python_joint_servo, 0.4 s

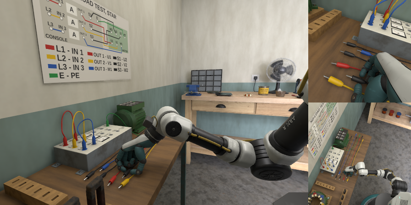R joints 8 34 121 37 -74 37, 491 -286 -4, 7 39 -92, 98 -19 0, 8, tips 18 31 106, 18 63 108, 7 44 74, -10 40 66, -21 39 60. Torso joints 246. Base. Camera 291 123 306, 25 -95 -17, -97 -25 -2
arm.servo_j([0.145, 0.591, 2.107, 0.647, -1.285, 0.648])
arm.gripper.move(0.008)
arm.move_thumb(0.018, 0.031, 0.106)
arm.move_index(0.018, 0.063, 0.108)
arm.move_middle(0.007, 0.044, 0.074)
arm.move_ring(-0.010, 0.040, 0.066)
arm.move_little(-0.021, 0.039, 0.060)
torso.move(0.246)
base.move(0.000, 0.000, 0.000)

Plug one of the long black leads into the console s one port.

arm.servo_j([0.142, 0.580, 2.094, 0.639, -1.275, 0.635])
arm.gripper.move(0.002)
arm.move_thumb(0.018, 0.035, 0.106)
arm.move_index(0.019, 0.057, 0.108)
arm.move_middle(0.007, 0.043, 0.073)
